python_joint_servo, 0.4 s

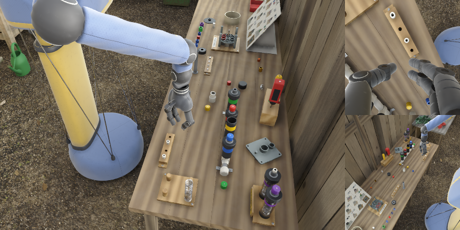R joints 100 64 -129 111 -60 -6 -10, 614 -477 120, -1 1 -100, -80 60 2, 25, tips 0 -24 177, 15 23 178, -15 23 179. Torso joints 870. Base. Camera 720 -1337 1019, -11 70 -70, 99 16 0
arm.servo_j([1.742, 1.114, -2.255, 1.931, -1.043, -0.098, -0.167])
arm.gripper.move(0.025)
arm.move_thumb(0.000, -0.024, 0.177)
arm.move_index(0.015, 0.023, 0.178)
arm.move_middle(-0.015, 0.023, 0.179)
torso.move(0.870)
base.move(0.000, 0.000, 0.000)

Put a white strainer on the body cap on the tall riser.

arm.servo_j([1.707, 1.170, -2.290, 1.941, -1.005, -0.150, -0.757])
arm.move_index(0.015, 0.024, 0.178)
torso.move(0.866)
